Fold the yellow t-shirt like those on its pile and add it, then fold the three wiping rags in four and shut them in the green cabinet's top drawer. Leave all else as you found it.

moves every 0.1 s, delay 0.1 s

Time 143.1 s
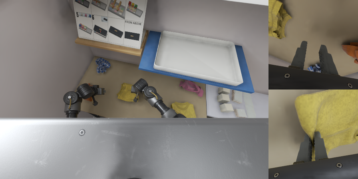C564 R505695337494597522400493505007e557638264 L434687337517589541401516507026e419640244 E500564

R510485491503492494500
R511485490504491493500
R512485490504491493500
R512485490504490493500
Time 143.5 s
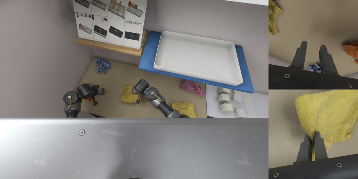C564 R509689334499597526400500495007e564638264 L434687337517589541401516507026e419640244 E500564

R511485491504490493500
R511485490503490493500
R510486491503491494500
R507491494502494496500
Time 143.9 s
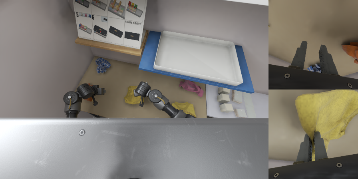C564 R513684330504595531402510482007e571638265 L434687337517589541401516507026e419640244 E500564

hold
hold
hold
hold
